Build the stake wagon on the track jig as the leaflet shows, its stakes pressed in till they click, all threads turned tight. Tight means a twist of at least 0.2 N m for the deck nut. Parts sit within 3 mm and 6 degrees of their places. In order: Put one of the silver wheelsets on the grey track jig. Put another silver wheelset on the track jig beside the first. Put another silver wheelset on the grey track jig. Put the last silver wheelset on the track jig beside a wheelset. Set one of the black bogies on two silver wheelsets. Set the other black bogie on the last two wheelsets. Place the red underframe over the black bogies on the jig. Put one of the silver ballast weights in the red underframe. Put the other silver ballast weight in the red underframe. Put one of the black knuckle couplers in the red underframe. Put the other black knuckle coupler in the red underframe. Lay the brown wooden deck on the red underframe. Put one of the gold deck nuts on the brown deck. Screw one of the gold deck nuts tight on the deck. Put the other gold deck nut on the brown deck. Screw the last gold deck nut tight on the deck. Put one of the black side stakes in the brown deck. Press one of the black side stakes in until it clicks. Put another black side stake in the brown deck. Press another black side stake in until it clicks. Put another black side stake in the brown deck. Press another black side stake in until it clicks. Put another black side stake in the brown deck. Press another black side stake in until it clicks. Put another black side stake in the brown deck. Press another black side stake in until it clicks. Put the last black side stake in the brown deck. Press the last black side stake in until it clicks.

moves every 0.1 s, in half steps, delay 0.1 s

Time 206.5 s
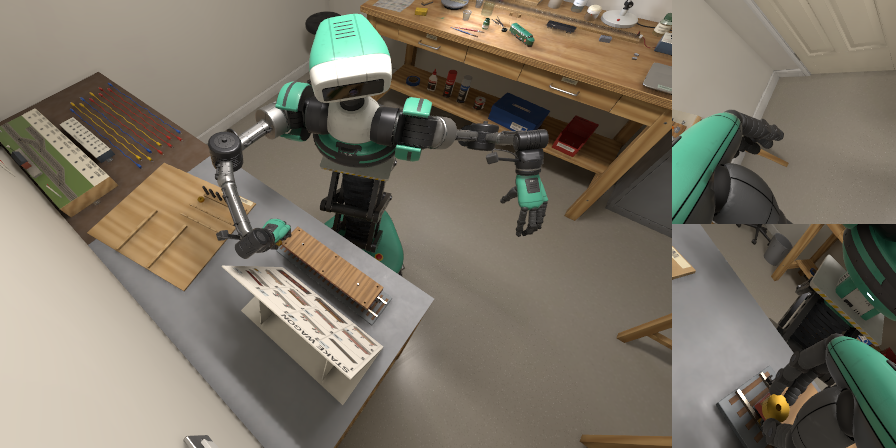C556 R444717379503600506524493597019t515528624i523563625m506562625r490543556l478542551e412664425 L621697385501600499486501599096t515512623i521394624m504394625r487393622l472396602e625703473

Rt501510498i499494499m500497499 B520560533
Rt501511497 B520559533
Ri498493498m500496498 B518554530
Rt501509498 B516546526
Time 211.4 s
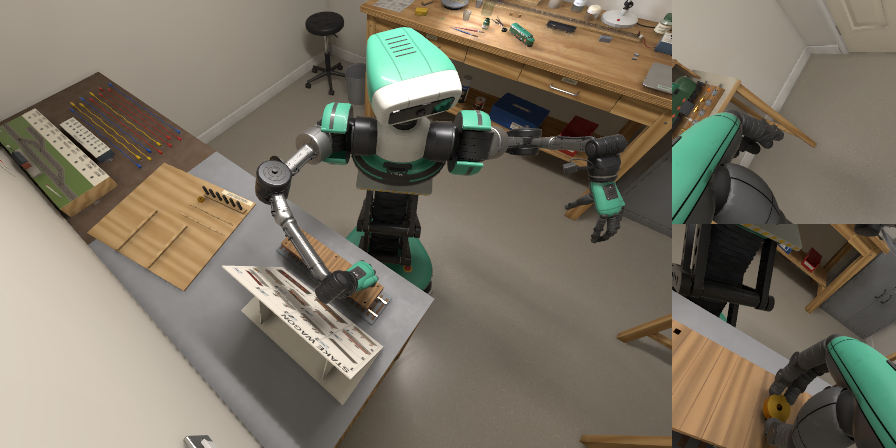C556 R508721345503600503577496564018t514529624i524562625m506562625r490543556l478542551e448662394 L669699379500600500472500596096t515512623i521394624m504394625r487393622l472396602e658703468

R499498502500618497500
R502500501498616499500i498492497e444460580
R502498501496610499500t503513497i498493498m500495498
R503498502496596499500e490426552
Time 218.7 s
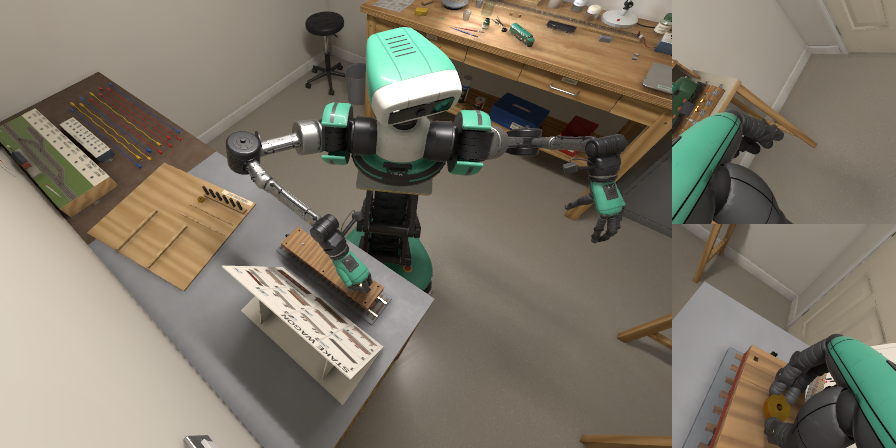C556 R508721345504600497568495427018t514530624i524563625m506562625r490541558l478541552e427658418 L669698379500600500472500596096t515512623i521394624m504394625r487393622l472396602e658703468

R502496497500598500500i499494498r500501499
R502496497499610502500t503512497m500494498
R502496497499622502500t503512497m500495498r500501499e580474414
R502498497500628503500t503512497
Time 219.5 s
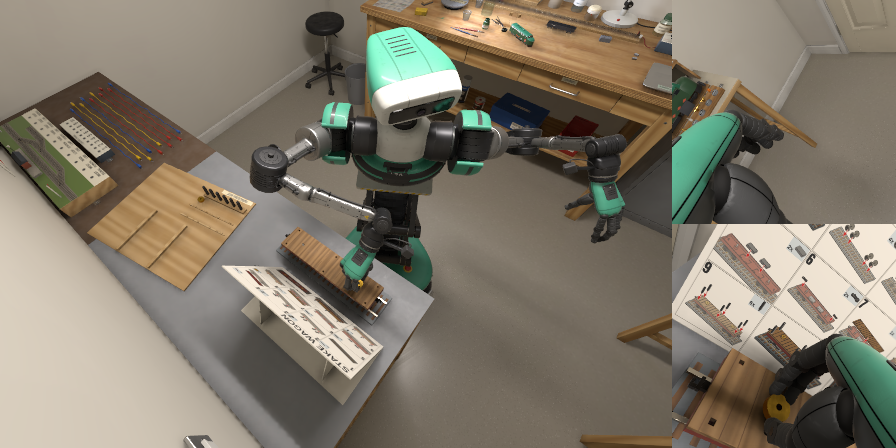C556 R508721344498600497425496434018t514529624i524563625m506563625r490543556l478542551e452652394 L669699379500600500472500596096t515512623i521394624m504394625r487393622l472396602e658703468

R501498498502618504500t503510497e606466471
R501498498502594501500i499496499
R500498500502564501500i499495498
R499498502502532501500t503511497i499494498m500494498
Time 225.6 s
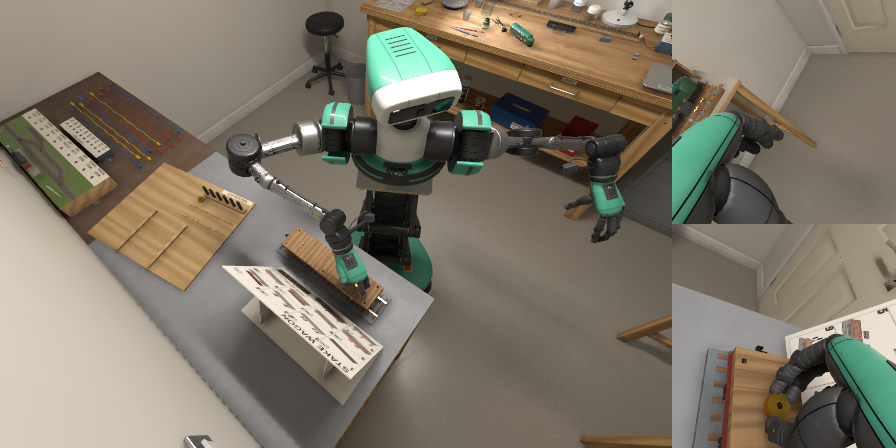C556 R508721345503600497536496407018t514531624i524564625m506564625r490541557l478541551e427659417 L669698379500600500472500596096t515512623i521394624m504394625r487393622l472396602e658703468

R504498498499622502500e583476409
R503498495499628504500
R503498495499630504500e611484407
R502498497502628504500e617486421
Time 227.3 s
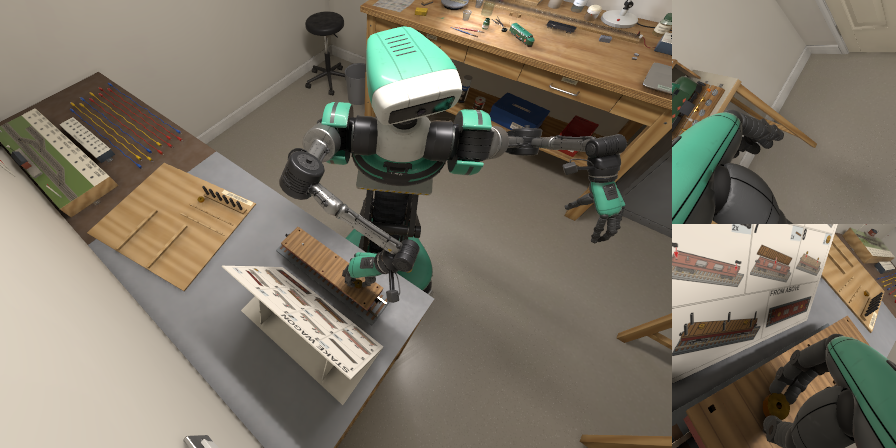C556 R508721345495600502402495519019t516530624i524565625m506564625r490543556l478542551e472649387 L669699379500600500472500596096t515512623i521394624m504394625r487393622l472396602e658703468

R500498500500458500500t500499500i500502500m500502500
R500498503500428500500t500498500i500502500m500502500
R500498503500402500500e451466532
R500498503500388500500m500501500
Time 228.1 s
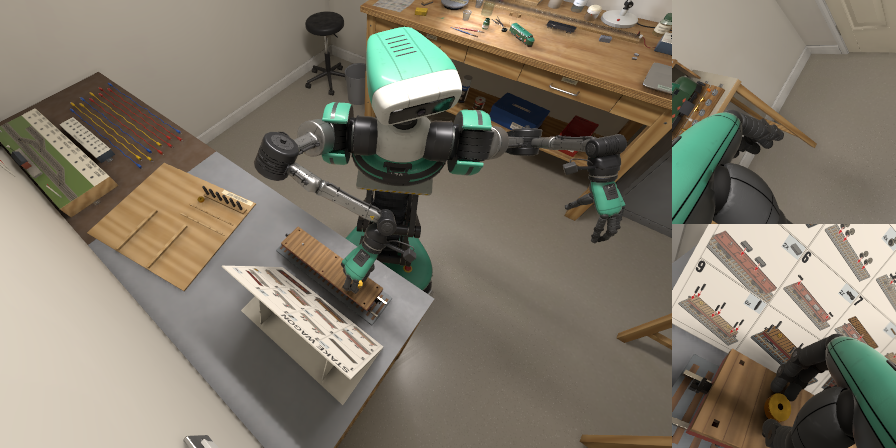C556 R508721344496600497436495423025t515527624i524567625m506567625r490542557l478541551e454641398 L669699379500600500472500596096t515512623i521394624m504394625r487393622l472396602e658703468

R499500502500386497500r500500502l501500502
R499498502500392497500r500500502l501500502e418530572
R497500500501400498500r500500502
R496500499501410498500r500500502l500500502
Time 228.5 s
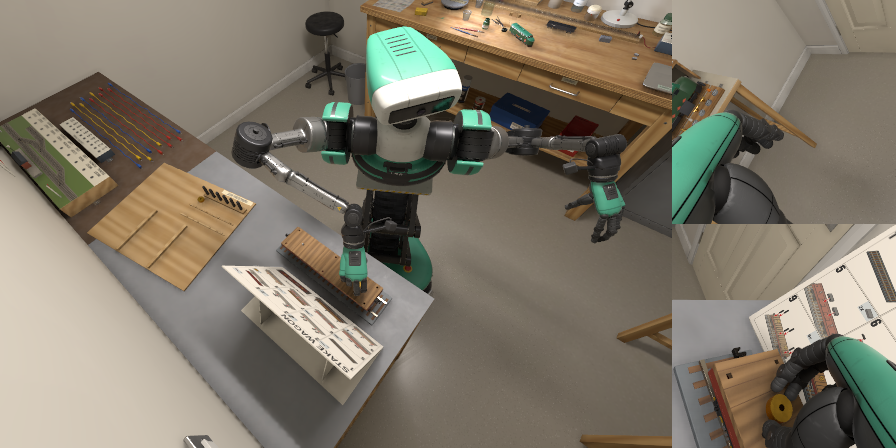C556 R508721345499600495500495400026t515526624i524567625m506568625r490541559l478540554e436644412 L669698379500600500472500596096t515512623i521394624m504394625r487393622l472396602e658703468

R497500498500422497500e475512529
R497500498500430497500r500499501l500500501e478530514
R496498495500432497500i500501500r500499502l500500501e473562503
R495500497501428498500t500499501l501499502e475586490
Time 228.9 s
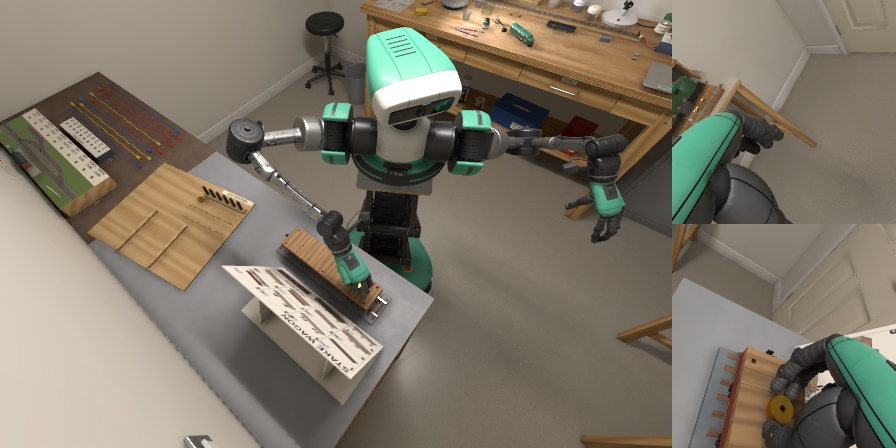C556 R508721345502600496561495421026t515526624i524567625m506568625r490541562l478540556e430648418 L669698379500600500472500596096t515512623i521394624m504394625r487393622l472396602e658703468

R495502497500424500500m500501501r500500502l501499503e489588480
R497504498502418501500r500500502l500500502e504588466
R498500496503404500500r500500502l500500501
R500502497503392500500l500500501
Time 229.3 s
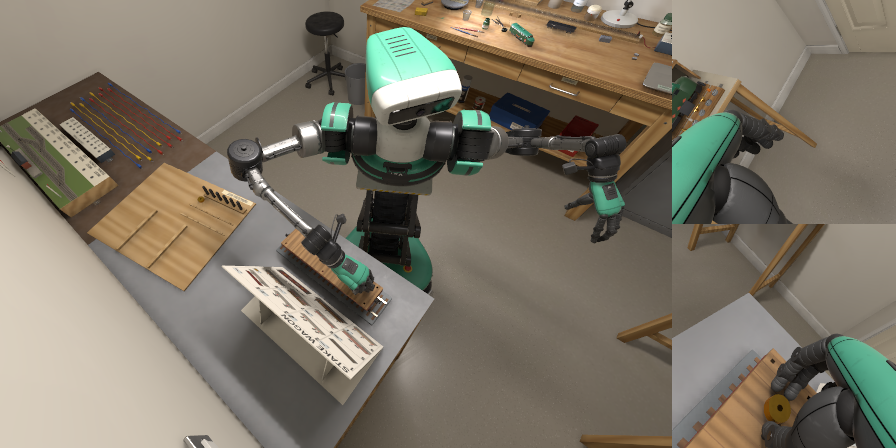C556 R508721344504600498592496462028t515525625i524568625m506569626r490540564l479539559e427665415 L669698379500600500472500596096t515512623i521394624m504394625r487393622l472396602e658703468

R501500498501384498500
R501500498501382498500
R502500497503382500500e593508416
R502502497502388501500e597492424
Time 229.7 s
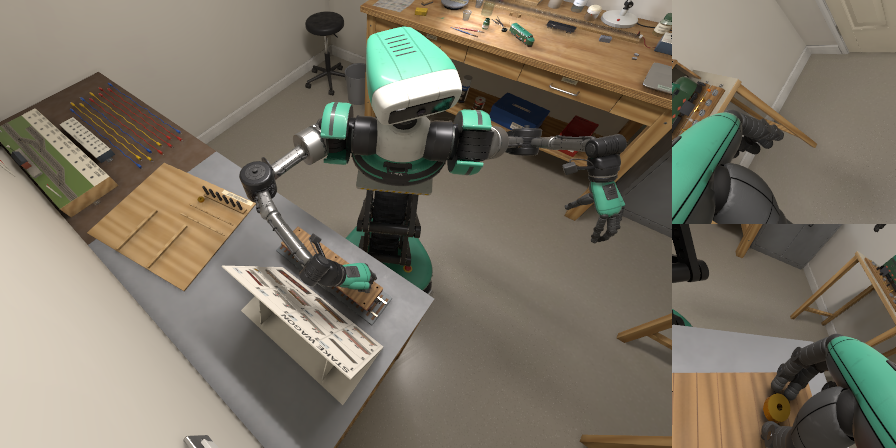C556 R508721344505600501596495527028t515525625i524568625m506569626r490540566l479539560e438673401 L669698379500600500472500596096t515512623i521394624m504394625r487393622l472396602e658703468

R504500498500410503500
R501498498500436503500
R499498502500466503500
hold
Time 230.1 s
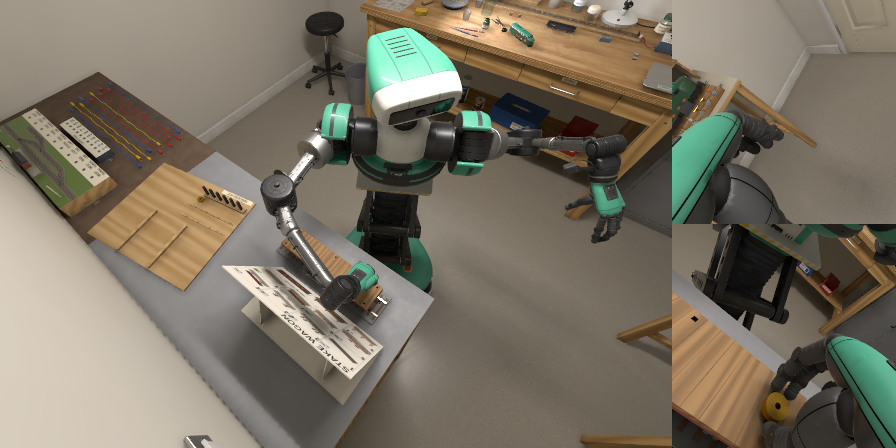C556 R508721344504600505557494582028t515525625i524568625m506569626r490540566l479539560e454672389 L670699379500600500472500596096t515512623i521394624m504394625r487393622l472396602e658703468

hold
hold
Rt500502500i500501501m500499500
Rt500505500i500497501m500494500
R500500500500502500500i499496500
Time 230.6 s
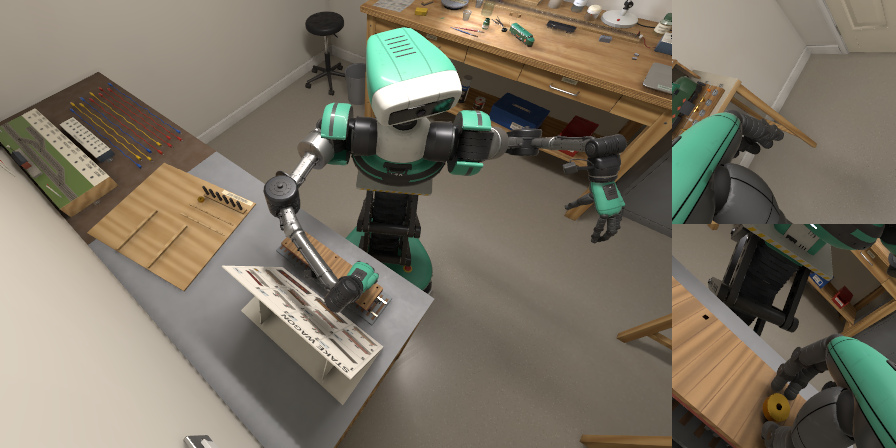C556 R508721344503600505549494587028t515526625i524569625m506569626r490540566l479539560e455672388 L669699379500600500472500596096t515512623i521394624m504394625r487393622l472396602e658703468

R498500499500504500500t500502499i499499499m500499499
R499500502500510500500t500506498i499498499m500499498l500500499
R499500502500526500500t501511497i500496499m500496498r500500497l500500497e479494512
R499500502500546500500t501514496i499493499m500493498l501500497
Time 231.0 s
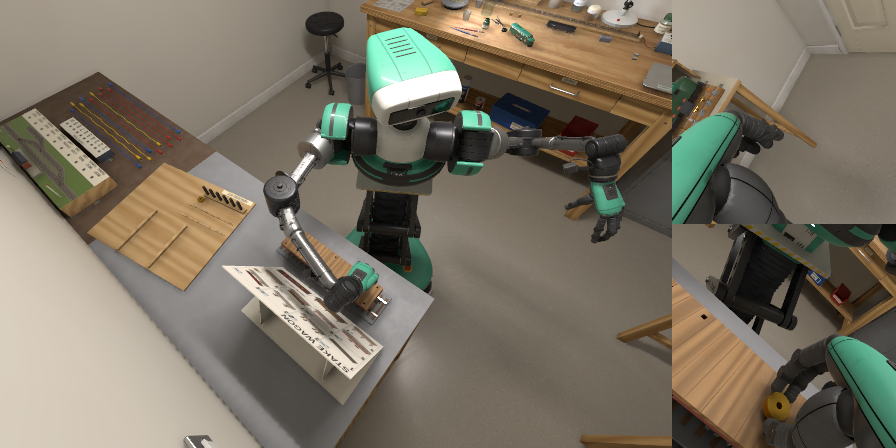C556 R508721344503600505550494586022t515529624i523566625m506565625r490540566l479539560e455672389 L669699379500600500472500596096t515512623i521394624m504394625r487393622l472396602e658703468

R499498502500574500500t501511497i499495499m500495498r500500497
R499500504500600500500i499494498m500494498r500500497l501501498e413498561
R498498503500614500500t502511497m500495498l501501498
R499498502498616499500t503513496m500495498r499500497l500500498e414484584
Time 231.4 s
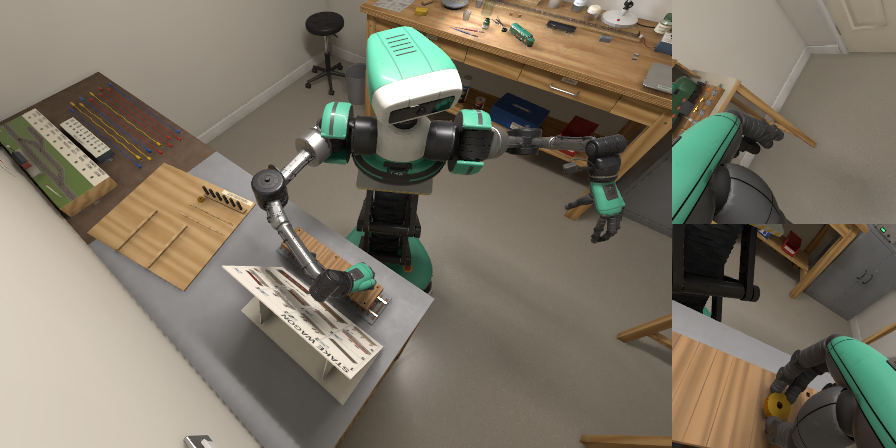C556 R508721344504600503584495553019t514530624i523564625m506564625r491540562l479539556e443672396 L669699379500600500472500596096t515512623i521394624m504394625r487393622l472396602e658703468

R500498503498616499500t503515496i499494499m500494498r499500497l500500498
R500498503498614499500m500493498l500500498
R503498502498604499500t502515496i499492498r500501498l500501498e462460561
R503498502498590499500r500501498e479448544
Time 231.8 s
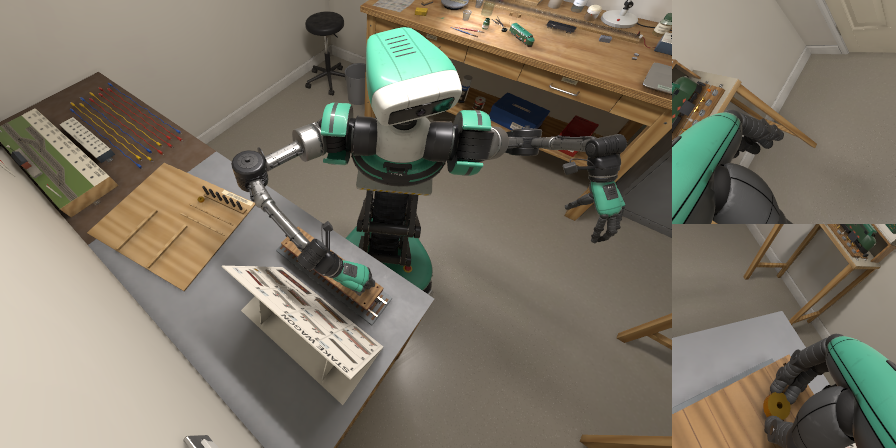C556 R508721344505600500599495487018t515531624i524564625m506564625r490540559l479540554e429668412 L669698379500600500472500596096t515512623i521394624m504394625r487393622l472396602e658703468

R503498502498582499500
R503498502498578499500t504516495i499494498r500501499l500501499
R503498502499578502500e503484500
R504498501499580502500
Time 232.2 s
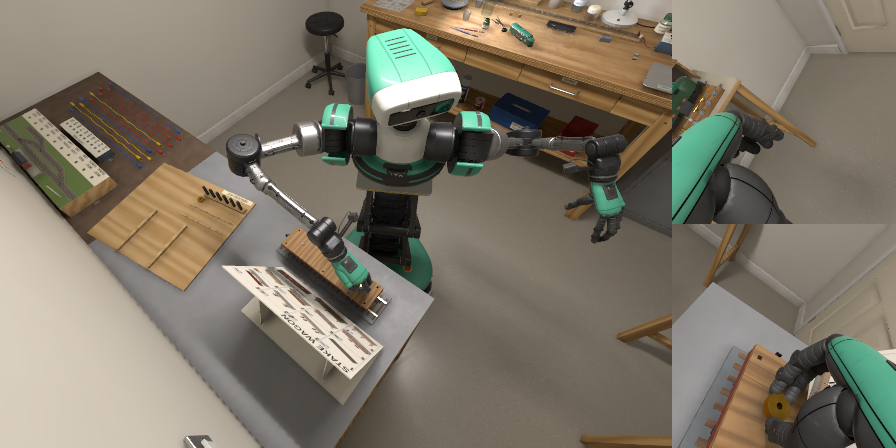C556 R508721344504600497568495427018t514531624i524564625m506563625r490541557l478541552e426659418 L669699379500600500472500596096t515512623i521394624m504394625r487393622l472396602e658703468

R504498498499590502500t504515495r500501499
R504496498499600502500
R504496498499608502500e561476428
R503496495499614502500
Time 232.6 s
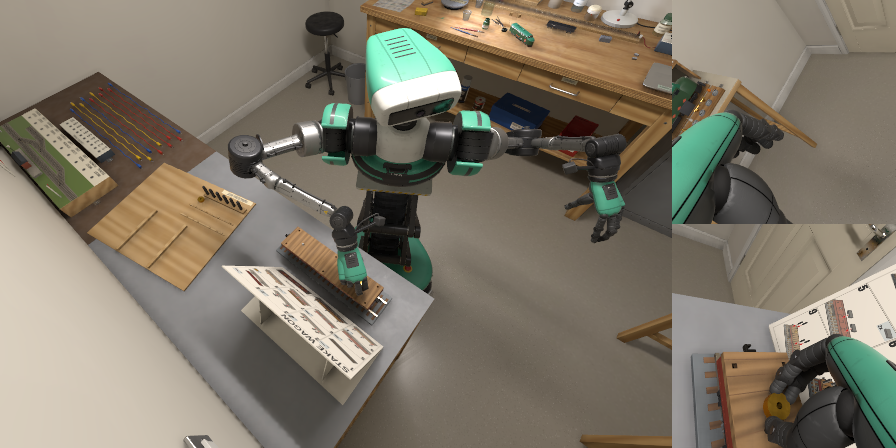C556 R508722345502600496514496401018t515531624i524564625m506563625r490542556l478542551e430658413 L669698379500600500472500596096t515512623i521394624m504394625r487393622l472396602e658703468

R503498495498618503500t504516495i498493498e595478410
R502500497499618504500
R502498497500618503500e602496427
R501498498502618504500e606476443
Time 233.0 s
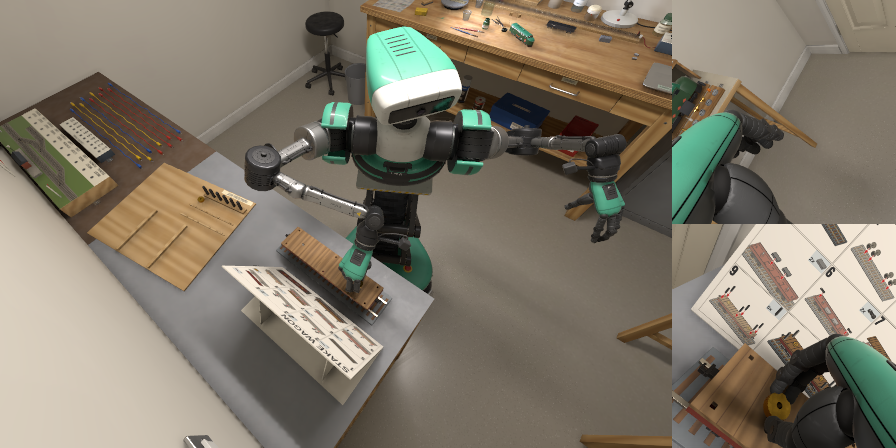C556 R508722345499600496448496415018t515531624i524564625m506563625r490542556l478542551e446654397 L669699379500600500472500596096t515512623i521394624m504394625r487393622l472396602e658703468

R500498497502618504500e614448463
R500498497502614504500e603460472
R500498497500596503500
R500498497500570503500e541512483
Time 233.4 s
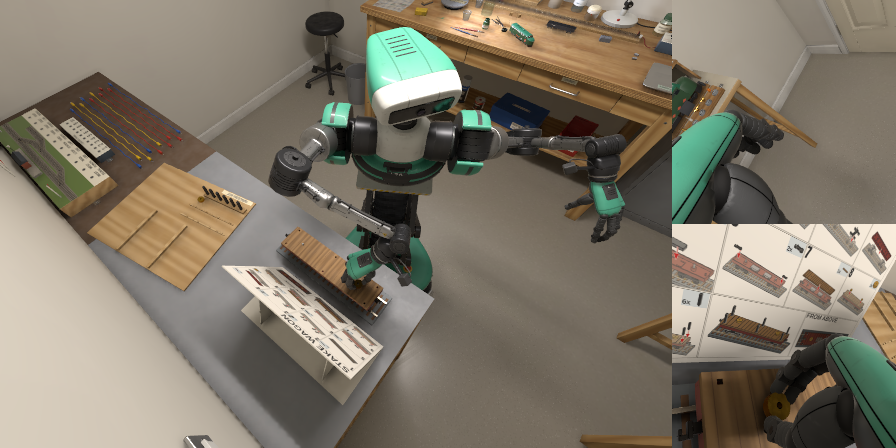C556 R508722345495600500401495487018t515531624i523564625m506563625r490542556l478542551e466648389 L670699379500600500472500596096t515512623i521394624m504394625r487393622l472396602e658703468

R498500499502540501500
hold
Rt504513496i499493498m499495498r500501500
Rt503510497i499494498m500496498
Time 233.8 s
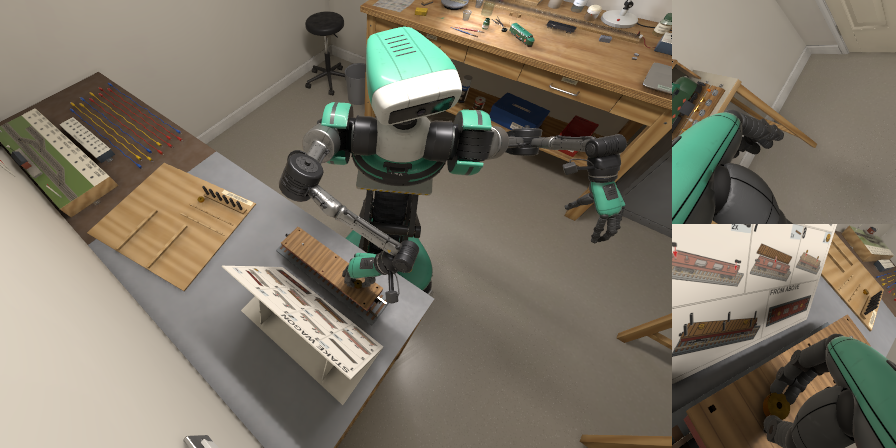C556 R508722344495600502402495520018t515531624i523564625m506563625r490542556l478542551e472650386 L669698379500600500472500596096t515512623i521394624m504394625r487393622l472396602e658703468

hold
R498498499499498502500t501506499i500497499m500498499
R498498499499496502500t500501500i500499500m500499500
R500496497499486502500t500499500i500501500m500501500
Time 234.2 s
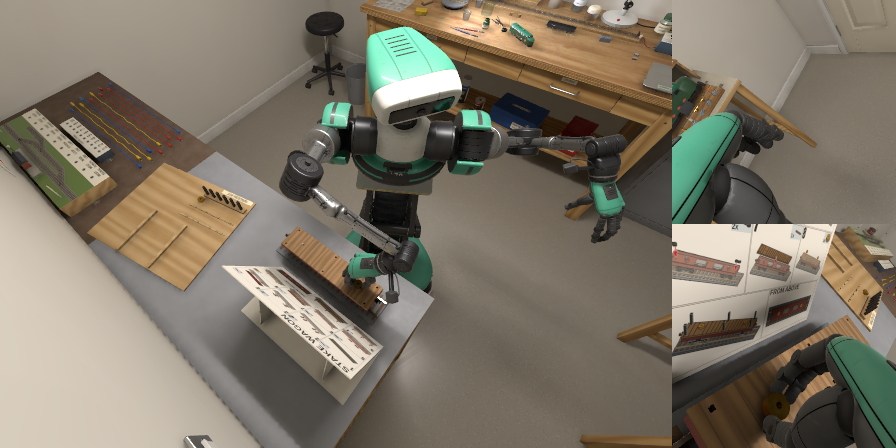C556 R508722344495600502402494520019t516530624i524565625m506563625r490543556l478542551e472650386 L669699379500600500472500596096t515512623i521394624m504394625r487393622l472396602e658703468

R501498498500468500500i500502500m500502500
R500498500500442500500t500499500i500502500m500502500
R500498503500414500500t500499500i500502500m500501500e459466527
R500498503500392500500m500501500
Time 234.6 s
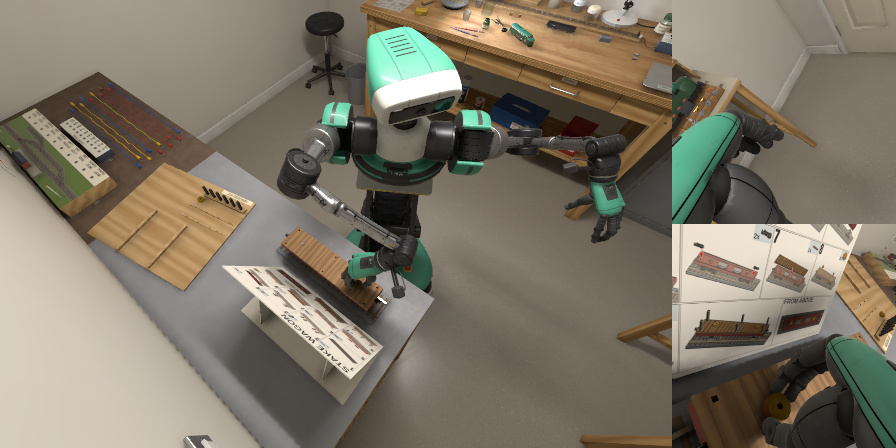C556 R508721344494600501400494505023t516529624i524566625m506566625r490543556l478542551e469648388 L669699379500600500472500596096t515512623i521394624m504394625r487393622l472396602e658703468

R500498503500384500500i500499500
R500498503501382498500i500499500e411482554
R498498503501384498500t500499500r500499500
R498498503500382497500m500501500r500499501l500499501e400506574
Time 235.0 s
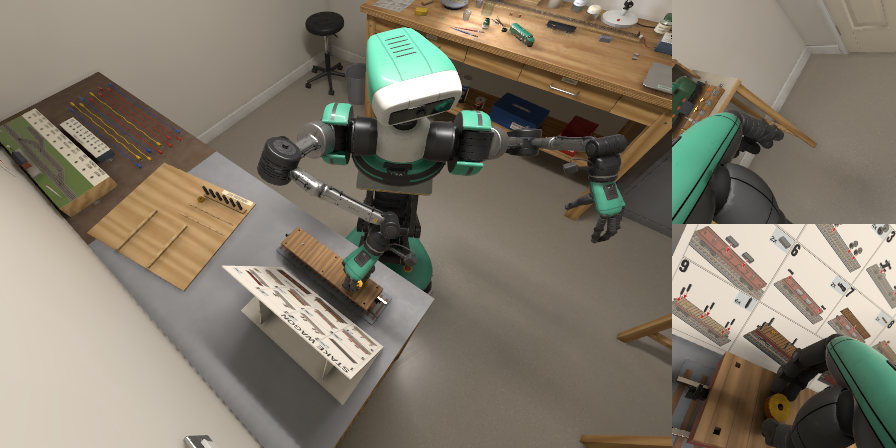C556 R508721344495600497422494438024t516528624i524567625m506567625r490543556l478542551e456643396 L670699379500600500472500596096t515512623i521394624m504394625r487393622l472396602e658703468

R498500503498382499500t500499500r500499502
R497500500498386499500t500499500i500501500r500500503l500500503e412528577
R497500500501396498500r500500503
R496500499501404498500r500500503l500500503
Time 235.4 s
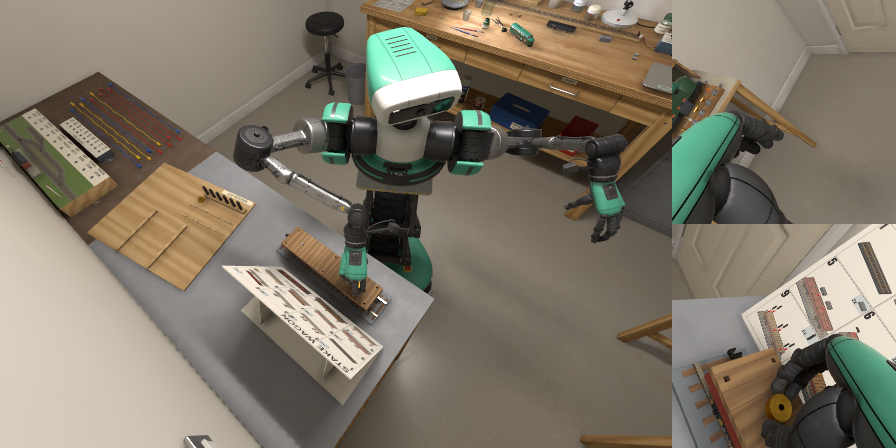C556 R508721345498600495492495400026t516527624i524567625m506568625r490542558l478541552e437646410 L669699379500600500472500596096t515512623i521394624m504394625r487393622l472396602e658703468

R496500499500414497500e470516535
R495498497500424497500r500500502e479522519
R496498495501430498500t499499500l500500502e479548505
R496500495501428498500r499500502e479578492
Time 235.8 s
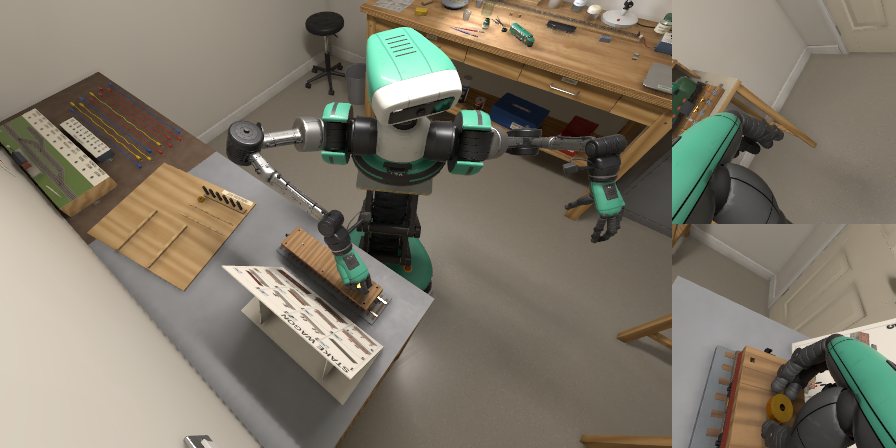C556 R508721345502600496559495419027t516526624i524568625m506568625r490542561l478541556e430649418 L669698379500600500472500596096t515512623i521394624m504394625r487393622l472396602e658703468

R496504495501422498500e488588482
R496500495501418498500r500500502l501500501
R497500498503406500500
R498502499503392500500
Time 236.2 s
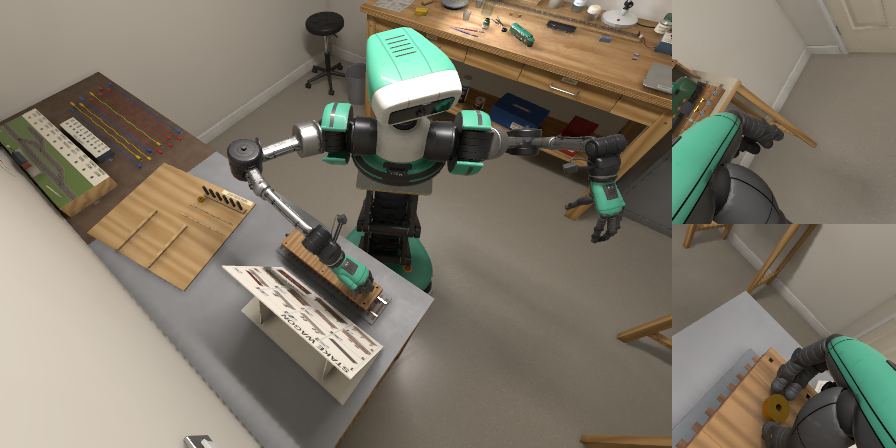C556 R508721344504600497588496453028t515525624i524568625m506568625r490542563l478541557e427664415 L669698379500600500472500596096t515512623i521394624m504394625r487393622l472396602e658703468

R501502498501384498500r500499501l500499501
R502500497501382498500
R502500497502382501500r500499501e592510413
R502500497502382501500r500499501
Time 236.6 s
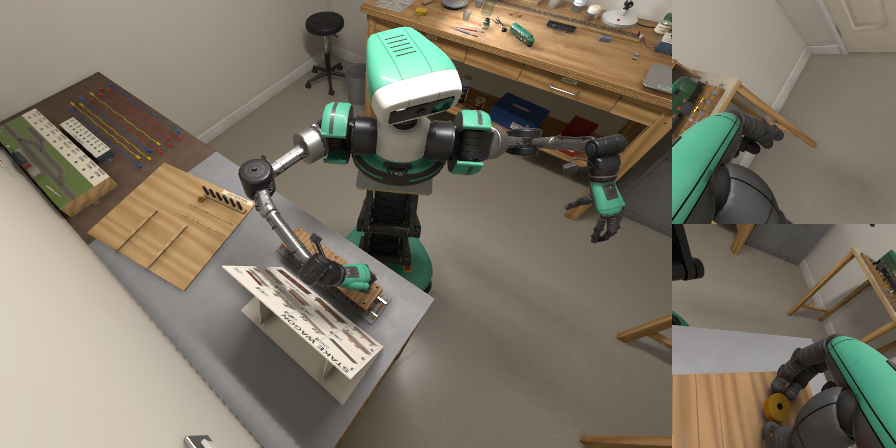C556 R507721344505600501597495524028t515525624i524568625m506568625r490541565l478540558e438671401 L669699379500600500472500596096t515512623i521394624m504394625r487393622l472396602e658703468

R501500498502402501500l501499501
R501498498500426503500e569494461
R500498500501458506500
R499498502499482504500
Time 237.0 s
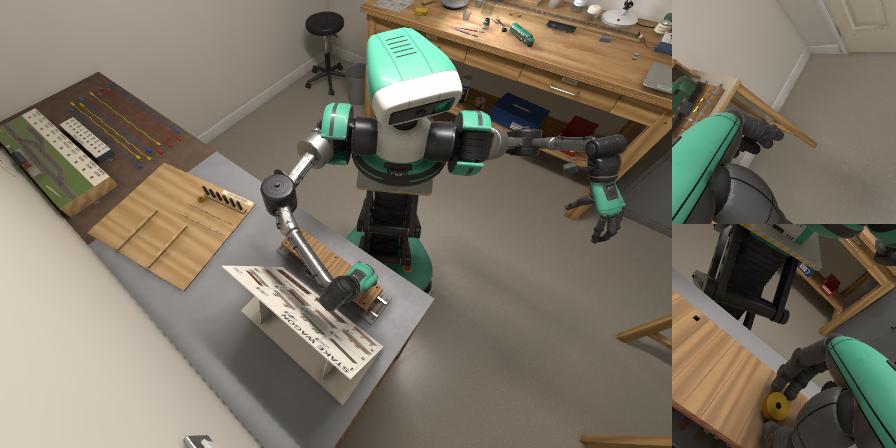C556 R508721344505600505557494582028t515525624i524568625m506568625r490540566l479539559e454672389 L670699379500600500472500596096t515512623i521394624m504394625r487393622l472396602e658703468

hold
hold
hold
Rt500504500i500497500m500496500
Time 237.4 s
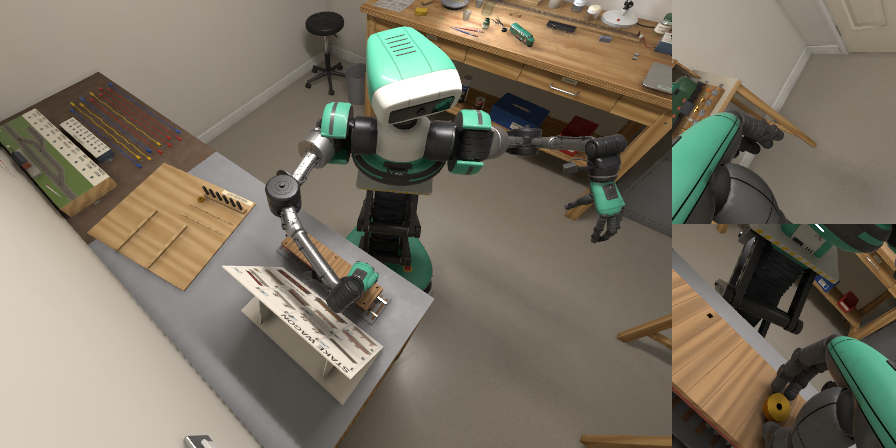C556 R508721344502600505545495589028t515525624i524568625m506568625r490540566l479539560e456671388 L669699379500600500472500596096t515512623i521394624m504394625r487393622l472396602e658703468

R500500500501502498500t500505500i500496500m500495500
R497500500501506498500
R497500500501510498500i499500500m500499499
R500500500500524500500t501508498i499497499m500496498r500500498l500501498
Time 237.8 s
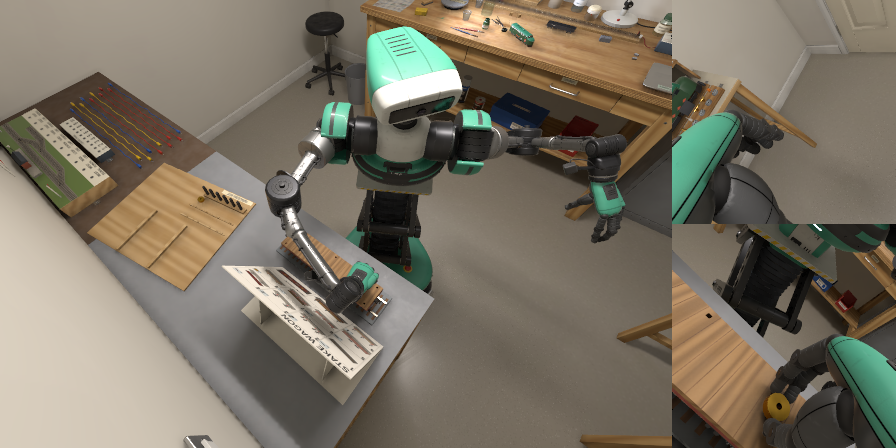C556 R508721344503600505547494588021t515529624i524565625m506565626r490540566l479539560e456671388 L670699379500600500472500596096t515512623i521394624m504394625r487393622l472396602e658703468

R500500500500546500500t502515495i499494498m500493497r500500497l500500497
R499500502500576500500t502513496m500494498r500500497l501500497e431498542
R498500503500600500500t502510497i500495499m500496499r500500497l501501498
R497500505500614500500t502511497i499494499r500500497l501501498e404492577
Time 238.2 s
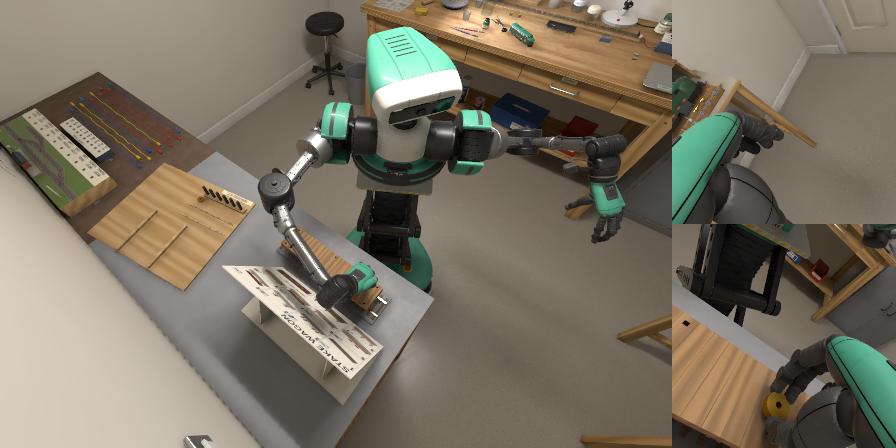C556 R508721344504600504571494571019t514531624i523565625m506563625r490540563l479539557e449672392 L670699379500600500472500596096t515512623i521394624m504394625r487393622l472396602e658703468

R499498504498618499500t503513496i499494498m500495498r500500497l500500498
R499498504498620499500t503514496i499493498m500494498r500500497l500500498e424476588
R502498504498616499500t504515496i499492498m500493498l500500498
R502498504498604499500r500501497l500501498e464452562
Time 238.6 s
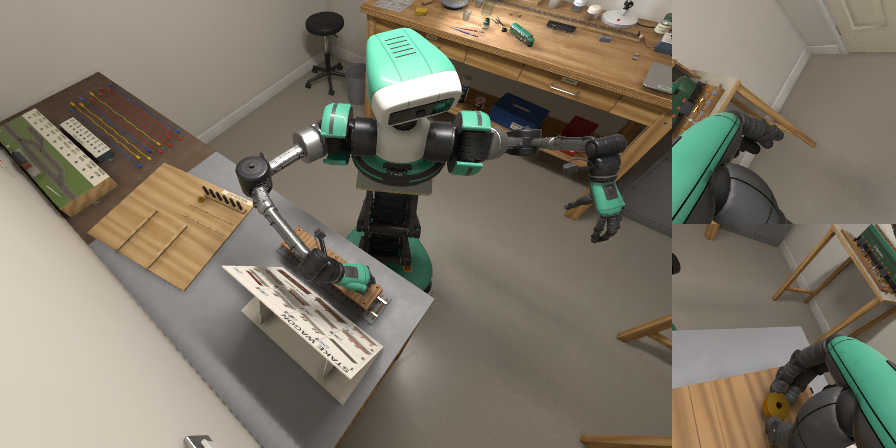C556 R507721344505600501599495509018t514531624i524564625m506563625r490540560l479540554e432669408 L669698379500600500472500596096t515512623i521394624m504394625r487393622l472396602e658703468

R504498505498590499500
R503498502498582499500
R505500503498580499500t503516495r499501499l500501499
R503498502500578500500e500484503
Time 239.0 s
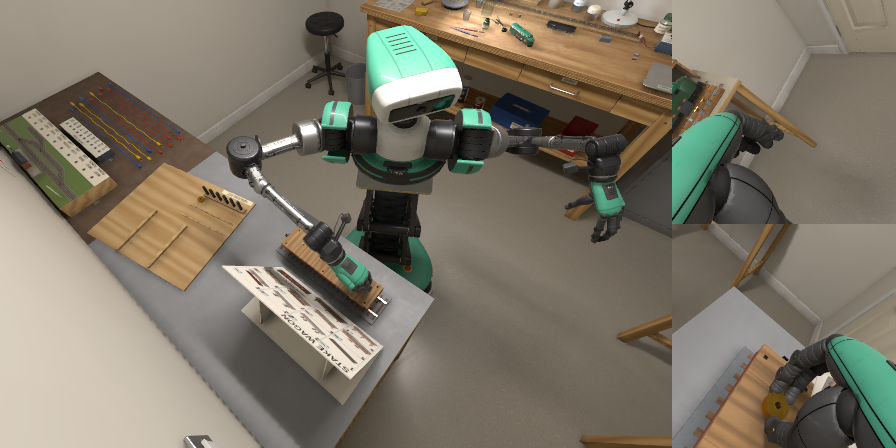C556 R507722344504600498579496438018t515530624i524564625m506562625r490541557l479541552e426661418 L669699379500600500472500596096t515512623i521394624m504394625r487393622l472396602e658702468

R503498502500580500500e505506489 Le501504498
R503498500500590500500t503515496r500502499
R504498498499598502500
R504498498499608502500
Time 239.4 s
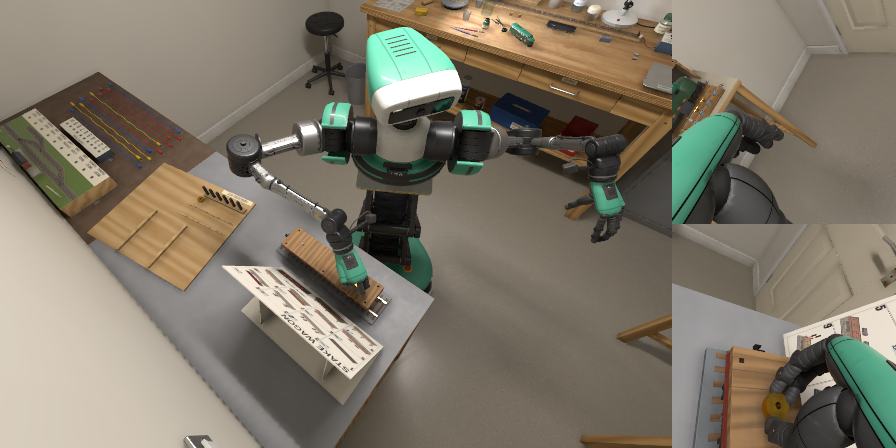C556 R508722345503600497533496406018t514530624i524564625m506562625r490542556l478542551e427660416 L669698379500600500472500596096t515512623i521394624m504394625r487393622l472396602e658703468

R505498496499614502500t504514496i499493498m499495498e577476415
R505498496499618502500t504513496i499494498
R503498495499618504500m500496498
R502500497500618503500e607492424
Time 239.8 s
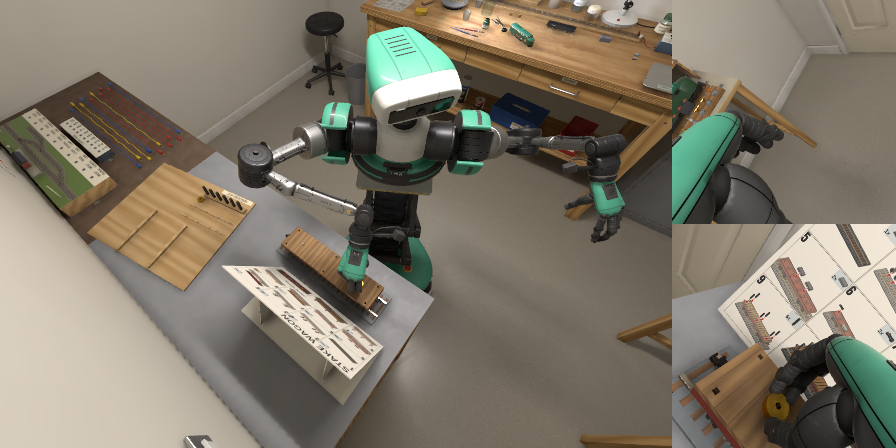C556 R508722345500600496460496409018t514530624i524564625m506562625r490543556l478542551e440656402 L669698379500600500472500596096t515512623i521394624m504394625r487393622l472396602e658703468

R502500497502618504500t504515496m500496498e613464440
R501500498502618504500t504516495i498493498m500494498e618440461
R500498497502618504500t505517495e609446474
R500498497500600503500e583476480
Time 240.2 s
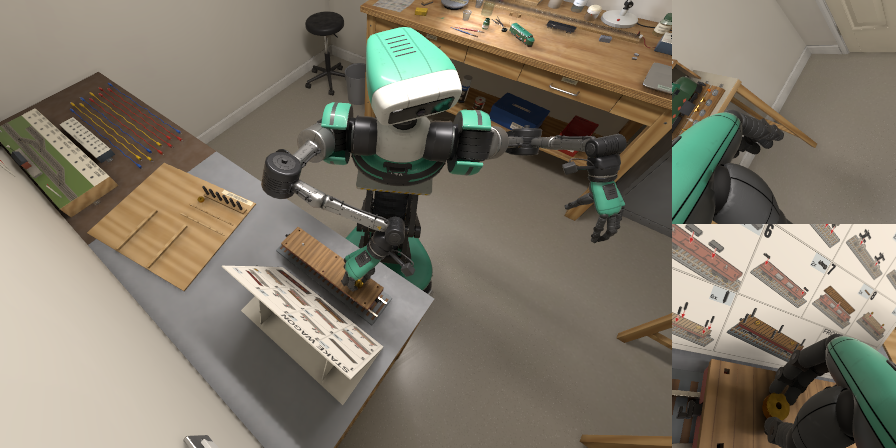C556 R508722345496600499406496466018t514530624i524564625m506562624r490543556l478542551e461651390 L669698379500600500472500596096t515512623i521394624m504394625r487393622l472396602e658703468

R498500496500574503500i499492498
R498498496500542500500
R498500499500518500500
R500498500
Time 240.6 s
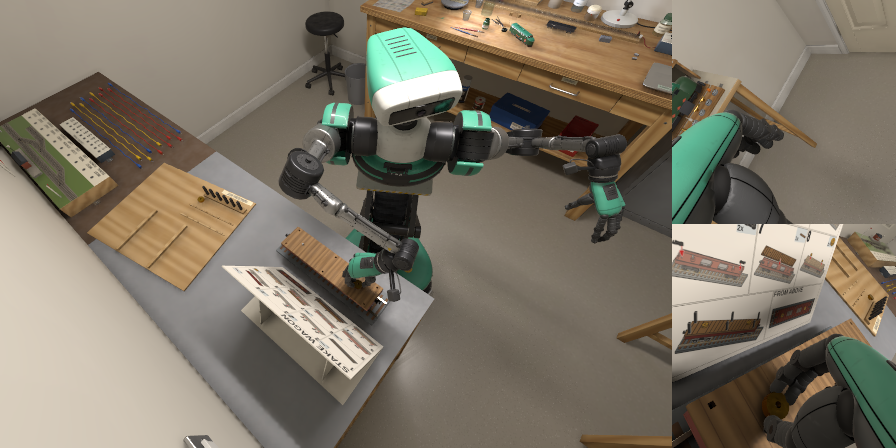C556 R508722344495600501402495518018t515531624i524565625m506563625r490543556l478542551e472649387 L670699379500600500472500596096t515512623i521394624m504394625r487393622l472396602e658703468

hold
Rt502511497i499493498m500496499
Rt502510498m500497499
Rt501508498i499494498m500497499
R500500497500498500500t501504499i499498499m500499499
R499500494499494502500t500500499i500501500m500500499
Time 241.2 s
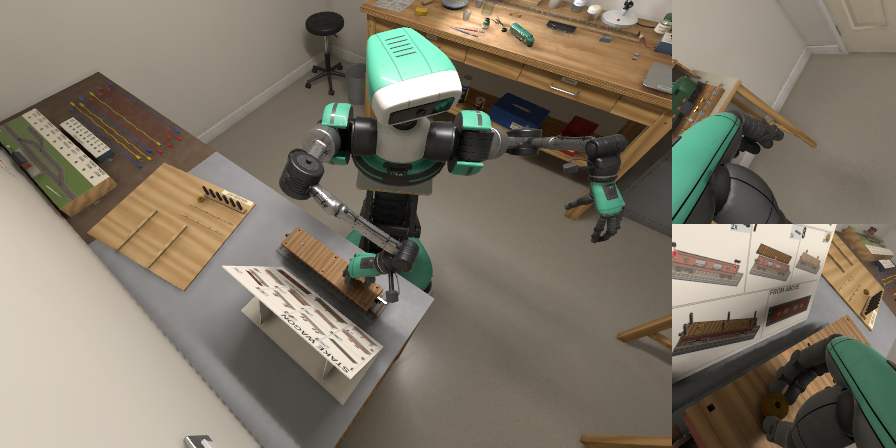C556 R508722345495600501402495520019t516530624i524565625m506563625r490543556l478542551e472649387 L669698379500600500472500596096t515512623i521394624m504394625r487393622l472396602e658703468

R501498496499478502500t500499500i500501500m500501500
R500498497500458500500t500499500i500502500m500502500
R500498500500430500500t501498500i500502500m500502500e471470521
R500500503500404500500i500502500
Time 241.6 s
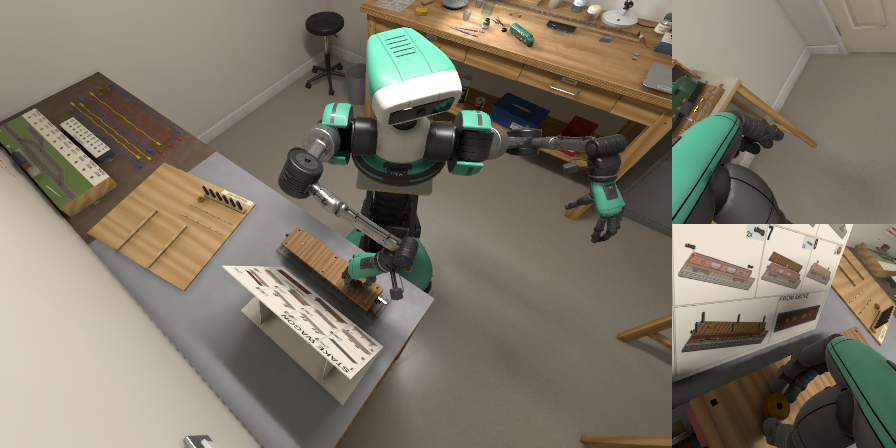C556 R508721344494600500401494511022t515529624i524566625m506565625r490543556l478542551e471648388 L670699379500600500472500596096t515512623i521394624m504394625r487393622l472396602e658703468

R500498503500386500500m500501500
R499498504500382500500e417478549
R499498504500382500500
R499500504500382500500m500501500r500499501l500500501e401496568
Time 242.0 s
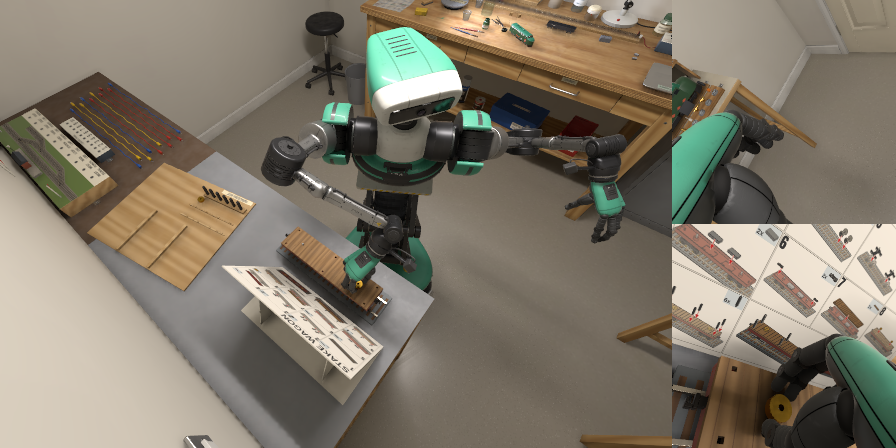C556 R508721344495600497421494438026t516527624i524568625m506567625r490543556l478542551e459642395 L670699379500600500472500596096t515512623i521394624m504394625r487393622l472396602e658703468

R498500503501382498500t499499500r500498504l501498503
R496498502501384498500e402520580
R497498500498392499500r500497504l501497503
R497500500500400497500t500499500r500499505l501498503
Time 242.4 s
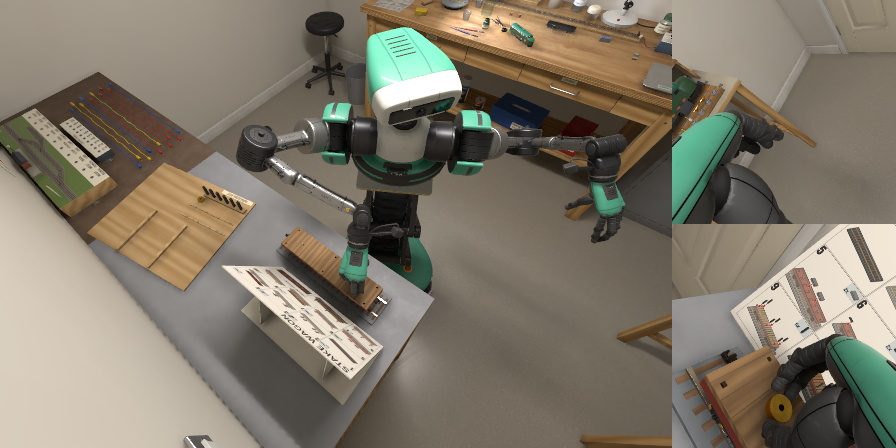C556 R508722344498600496490496401027t515526624i524569625m506568625r490541559l479540554e440644408 L669699379500600500472500596096t515512623i521394624m504394625r487393622l472396602e658703468

R497502500501410498500e460518543
R495500497500420497500r500501503l500500502
R496498495500428497500r500500502e475536514
R496500495501432498500r500500502l500500501e472570502
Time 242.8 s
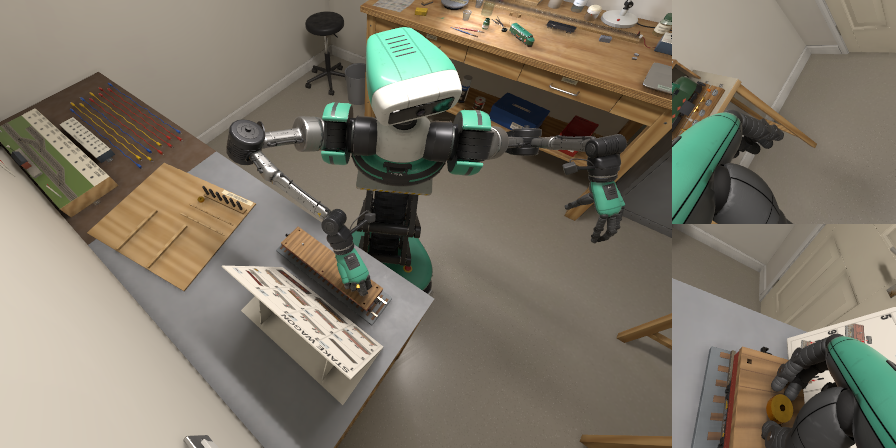C556 R508722345501600496552496415028t515526624i524569625m506568625r490540564l479538557e431647417 L669698379500600500472500596096t515512623i521394624m504394625r487393622l472396602e658703468

R495500497501428498500l500500501e479586492
R495502497501422498500e488592482
R497502498501414498500l500501501e506584467
R498498496502402501500
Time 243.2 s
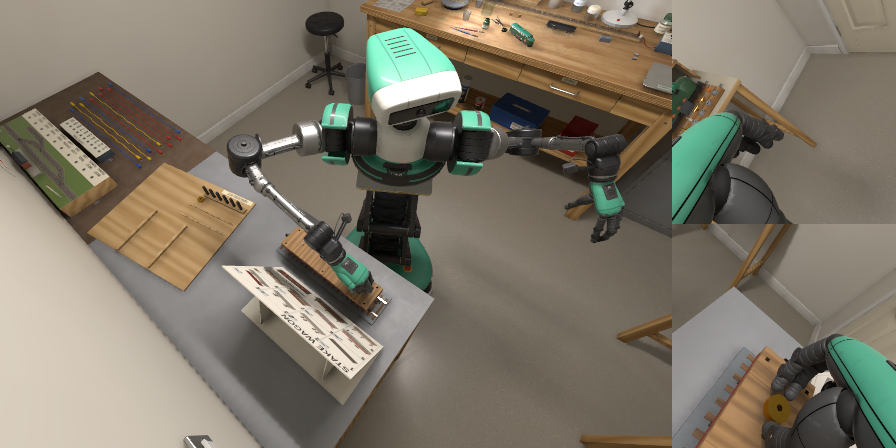C556 R508722344504600497587495450028t515526624i524569625m506568625r490540566l479538558e427662416 L669699379500600500472500596096t515512623i521394624m504394625r487393622l472396602e658703468

R501500498502390501500
R503504500503384500500
R502502497503382500500
R501500496503382500500e595506417
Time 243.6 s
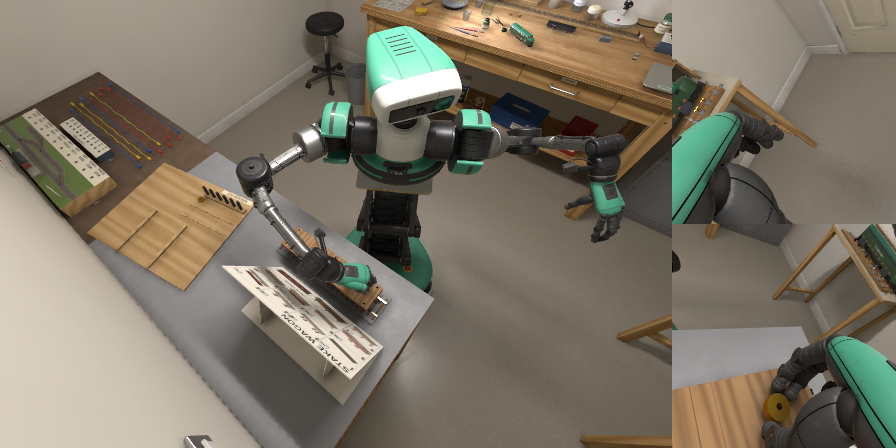C556 R508721344505600500599495510028t515526624i524569625m506568625r490540566l479539559e435672404 L669698379500600500472500596096t515512623i521394624m504394625r487393622l472396602e658702468

R501500498502384501500e602488425
R503498500500406503500
R503498500500432503500
R500500500500464503500
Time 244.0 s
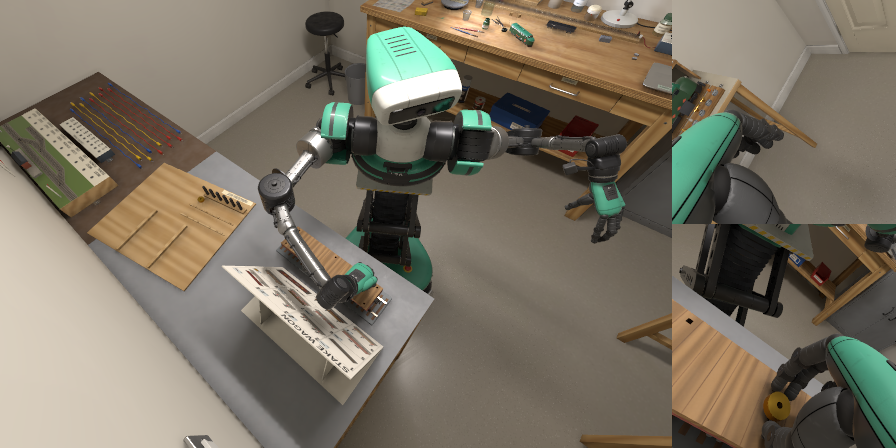C556 R508721344505600504563494578028t515526624i524569625m506568625r490540566l479539559e453672390 L669698379500600500472500596096t515512623i521394624m504394625r487393622l472396602e658702468

R497500500500484503500
hold
hold
hold
